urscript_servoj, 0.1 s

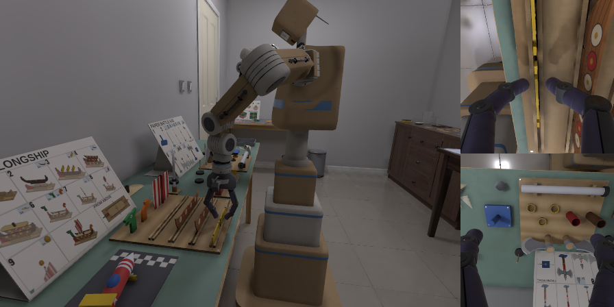R joints 144 52 -131 127 -75 26 67, 307 -351 314, 0 0 -100, 0 100 0, 126, tips 0 -74 146, 0 74 147. L joints 83 71 -124 106 -50 -13 -58, 262 457 33, 0 0 -100, 100 1 0, 19, tips 0 18 146, 0 -17 147. Torso joints 535. Base. Camera 113 1166 423, 17 -95 -25, -98 -18 2
servoj([2.5146, 0.9075, -2.2855, 2.2167, -1.3100, 0.4560, 1.1722]) # right
rq_move(0) # right
set_thumb([0.000, -0.074, 0.146]) # right
set_index([0.000, 0.074, 0.147]) # right
servoj([1.4492, 1.2359, -2.1683, 1.8416, -0.8743, -0.2234, -1.0209]) # left
rq_move(217) # left
set_thumb([0.000, 0.018, 0.146]) # left
set_index([0.000, -0.017, 0.147]) # left
set_torso([0.535])
set_base([0.000, 0.000, 0.0000])

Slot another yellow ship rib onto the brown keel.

servoj([2.5129, 0.9085, -2.2862, 2.2183, -1.3089, 0.4541, 1.1729]) # right
servoj([1.4330, 1.2262, -2.1765, 1.8259, -0.8485, -0.2237, -1.0277]) # left
set_index([0.000, -0.016, 0.146]) # left
set_base([0.000, 0.000, -0.0004])
